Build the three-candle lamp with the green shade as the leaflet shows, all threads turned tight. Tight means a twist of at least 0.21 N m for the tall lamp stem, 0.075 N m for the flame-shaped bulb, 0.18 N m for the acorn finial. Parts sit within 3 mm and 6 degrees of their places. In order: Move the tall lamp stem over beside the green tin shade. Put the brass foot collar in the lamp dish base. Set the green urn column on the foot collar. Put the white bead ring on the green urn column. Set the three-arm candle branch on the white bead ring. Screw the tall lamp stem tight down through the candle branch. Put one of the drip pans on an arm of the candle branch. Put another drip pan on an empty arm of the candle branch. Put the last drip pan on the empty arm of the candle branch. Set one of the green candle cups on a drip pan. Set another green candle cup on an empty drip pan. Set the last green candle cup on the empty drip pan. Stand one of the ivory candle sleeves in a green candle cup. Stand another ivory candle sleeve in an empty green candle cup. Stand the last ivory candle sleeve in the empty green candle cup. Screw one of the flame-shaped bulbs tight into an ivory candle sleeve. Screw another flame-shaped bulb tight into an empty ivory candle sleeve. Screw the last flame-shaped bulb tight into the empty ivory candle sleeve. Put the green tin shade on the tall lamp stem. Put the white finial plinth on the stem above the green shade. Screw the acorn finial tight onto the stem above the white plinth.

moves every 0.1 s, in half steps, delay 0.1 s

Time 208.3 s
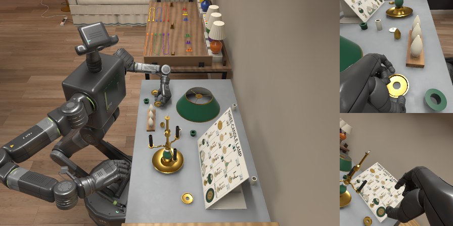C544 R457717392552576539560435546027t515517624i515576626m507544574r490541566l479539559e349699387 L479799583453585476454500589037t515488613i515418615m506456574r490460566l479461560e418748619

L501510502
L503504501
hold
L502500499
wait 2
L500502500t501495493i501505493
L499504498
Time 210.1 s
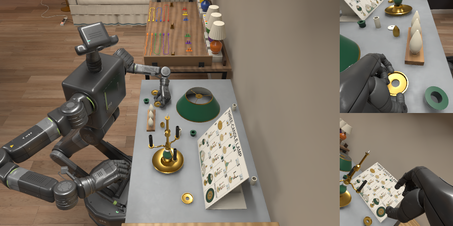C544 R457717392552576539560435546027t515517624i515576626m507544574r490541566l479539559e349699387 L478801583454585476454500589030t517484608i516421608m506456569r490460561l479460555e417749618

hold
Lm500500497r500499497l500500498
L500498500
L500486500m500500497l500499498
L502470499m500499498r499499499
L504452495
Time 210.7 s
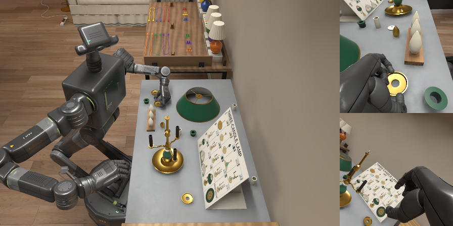C544 R457717392552576539560435546027t515517624i515576626m507544574r490541566l479539559e349699387 L478800583454585476454500589030t516484608i516422609m506456565r491459558l479460552e417748618

L508436485
L516426465m500499499r500499499l500499499
L526424442
L535424419
L542422402
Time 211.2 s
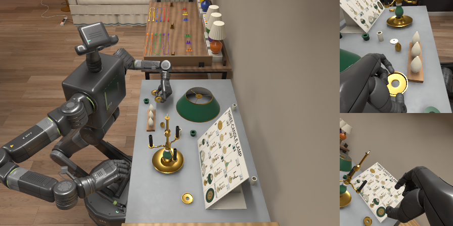C544 R456717392552576539560435546027t515517624i515576626m507544574r490541566l479539559e349699387 L480786577454585476454500589031t515484608i516422609m506455563r490458556l478458551e420746621

L543422392
L544424389
L546422389
L547422390e631464505
L543426395498498501500e632450499
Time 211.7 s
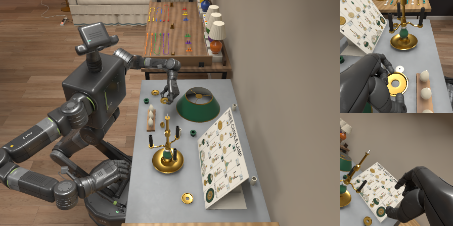C544 R457717392552576539560435546027t515517624i515576626m507544574r490541566l479539559e349699387 L492764548453585477454500589031t515484608i516422609m506455563r490458556l478458551e445744624

L538436408e616468481
L537442414e601516443
L540448407e601542412
L543454397e604536397
L547468390e597524391
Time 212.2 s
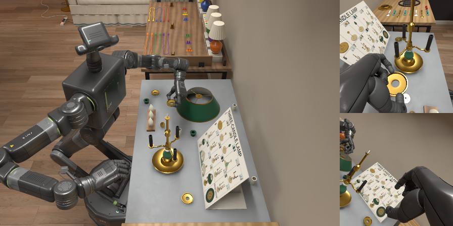C544 R457717392552576539560435546027t515517624i515576626m507544574r490541566l479539559e349699387 L502748523453585476454500589031t515484608i516422609m506455563r490458556l478458551e476742614

L548482388
L544496389
L543504395
L538514408
L530524428
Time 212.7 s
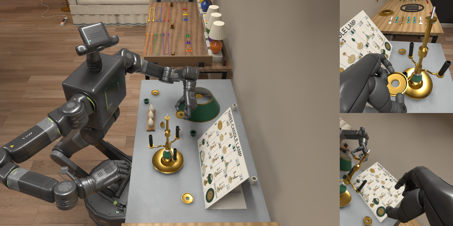C544 R457717392552576539560435546027t515517624i515576626m507544574r490541566l479539559e349699387 L512743497453585476454499589031t515484608i516422609m506455563r490458556l478458551e497746586

L521524453
L511516478
L506508495
Lt501493499r500499500
hold
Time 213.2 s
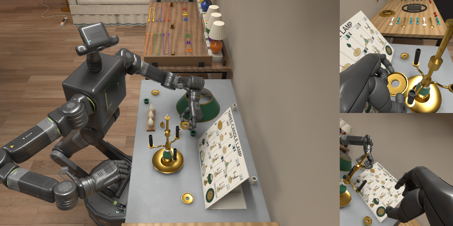C544 R457717392552576539560435546027t515517624i515576626m507544574r490541566l479539559e349699387 L518748482453585476454500589031t515484608i516422609m506455563r490458556l478458551e499747576

hold
hold
hold
L499500503
hold
hold
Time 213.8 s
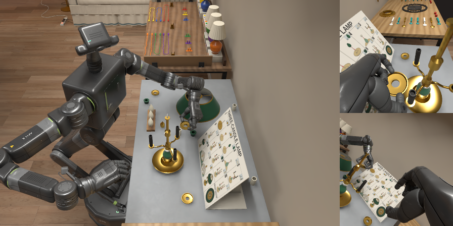C544 R457717392552576539560435546027t515517624i515576626m507544574r490541566l479539559e349699387 L518748483453585476454500589031t516484608i516422609m506455563r490457556l478458551e499747576

hold
L499498503
L496498505
L491500505
L488500504502500499500
L488500504
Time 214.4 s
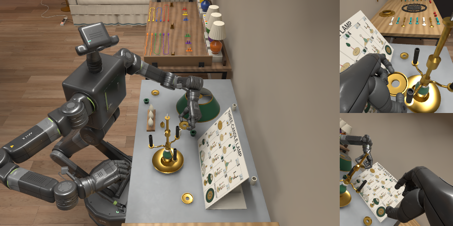C544 R457717392552576539560435546027t515517624i515576626m507544574r490541566l479539559e349699387 L516748483453585476454500589031t516484608i516422609m506455563r490457556l478458551e499748577

L490500503
L491500505
L491500505
L491500505
L490500503
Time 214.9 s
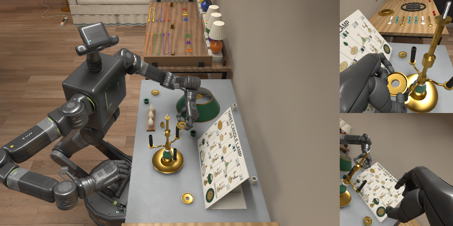C544 R457717392552576539560435546027t515517624i515576626m507544574r490541566l479539559e349699387 L513749484454585476454500589031t516484608i516422609m506455563r490457556l478458551e498748578

L490500503
L491500505
L493502504
L493502504502500499500
L493500504
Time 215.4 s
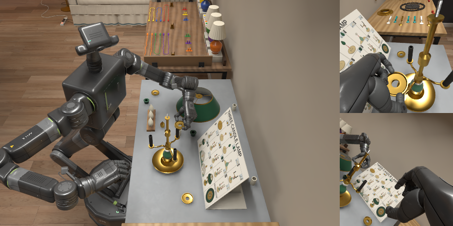C544 R457717392552576539560435546027t515517624i515576626m507544574r490541566l479539559e349699387 L511749484454585476454499589031t516484608i516422609m506455563r490457556l478458551e497749579

L493500504
L493500504
L493500504
L495500503
L496502502
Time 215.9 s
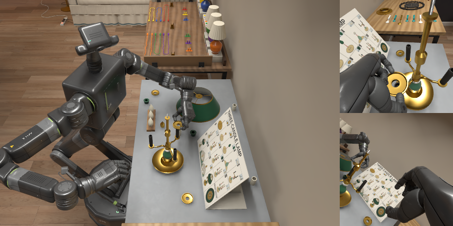C544 R457717392552576539560435546027t515517624i515576626m507544574r490541566l479539559e349699387 L509749485454586477454499589031t516484608i516422609m506455563r490457556l478458551e496749580

L496502502
L496504502
L498506501
L501506502
hold
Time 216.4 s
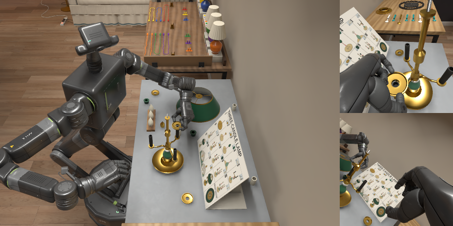C544 R457717392552576539560435546027t515517624i515576626m507544574r490541566l479539559e349699387 L508751485454586477454499589031t516484608i516422609m506455563r490457556l478458551e496750580

L501502502
L501502502
L501502502
L501502502
L501504502
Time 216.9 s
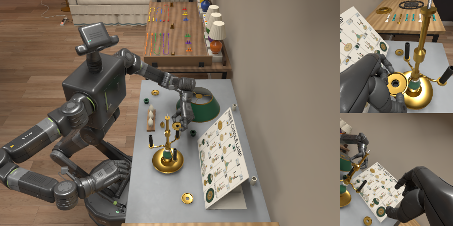C544 R457717392552576539560435546027t515517624i515576626m507544574r490541566l479539559e349699387 L508752485454586477454499589031t516484608i516422609m506455563r490457556l478458551e495750581

L503504501
L503504501
L501504502
L501506502
L501506502
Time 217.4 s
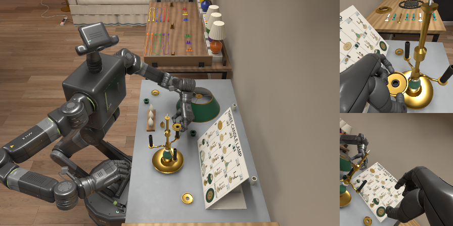C544 R457717392552576539560435546027t515517624i515576626m507544574r490541566l479539559e349699387 L508753485454586477454499589031t516484608i516422609m506455563r490457556l478458551e495751581

hold
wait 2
L501500502
L501502502
L501508502
L501516502
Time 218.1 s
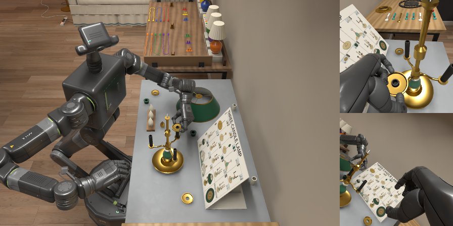C544 R457717392552576539560435546027t515517624i515576626m507544574r490541566l479539559e349699387 L508754485454586477454499589031t516484608i516422609m506455563r490457556l478458551e494751581

L501522502
L501528502
L501532502
L503534501
L503532501
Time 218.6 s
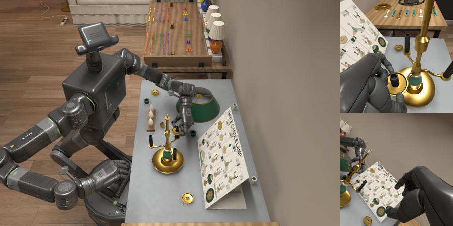C544 R457717392552576539560435546027t515517624i515576626m507544574r490541566l479539559e349699387 L508760485454586477454499589031t516484608i516422609m506455563r490457556l478458551e491753582

L501530502
L501526502
L501524502502500499500
L501518502
L501510502
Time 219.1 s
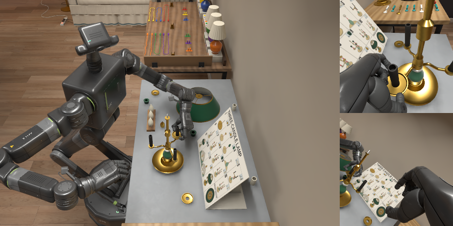C544 R457717392552576539560435546027t515517624i515576626m507544574r490541566l479539559e349699387 L508769485454586478454498589031t516484608i516422609m506455563r490457556l478458551e489756583

hold
L503502501
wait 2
L502500504t501495499i500505499
L504498503t500498500i500502500
L504496503t500501501i500500501
